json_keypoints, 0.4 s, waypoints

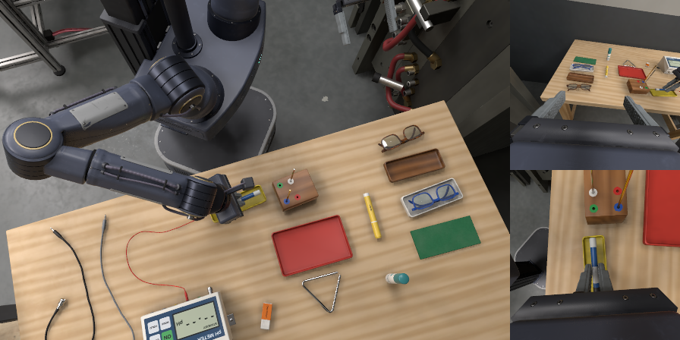R 286 -377 45, 26 26 -93, 71 -70 0, 12. L 446 76 240, 56 -68 -47, -76 -64 2, 110. Camera 396 -542 1022, -10 25 -96, 93 36 0
{"right": {"points": [254.8, -408.7, 156.4, 274.6, -365.9, 44.8, 297.3, -388.4, 44.8]}, "left": {"points": [378.8, 158.2, 296.9, 396.3, 34.6, 241.7, 495.7, 118.4, 238.9]}}

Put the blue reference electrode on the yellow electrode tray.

{"right": {"points": [253.4, -410.7, 141.0, 274.3, -369.1, 29.5, 294.7, -389.3, 29.5]}, "left": {"points": [378.9, 158.1, 296.8, 396.5, 34.4, 241.7, 495.9, 118.1, 239.0]}}
